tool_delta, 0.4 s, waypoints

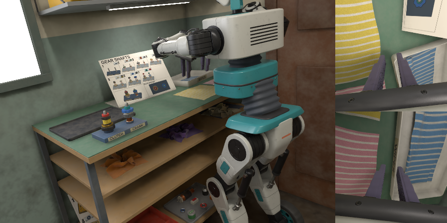R 209 341 1848, -12 97 23, -70 -25 67, 27. L 72 340 1701, -7 95 29, -71 -25 66, 28. Base. Camera 429, -4 31 95, 99 14 0

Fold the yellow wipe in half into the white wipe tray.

R568428484517505505504 L567437482517510504504 B500500500
